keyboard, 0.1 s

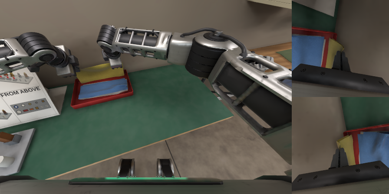R -155 298 466, -18 78 60, 22 63 -75, 2. L -340 300 409, -18 78 60, -23 -62 75, 2. Base. Head 0 52. Camera 406, 0 79 62, 100 0 0

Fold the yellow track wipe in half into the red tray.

R> d2 f5 s7 x2 L> d2 f5 s6 x2
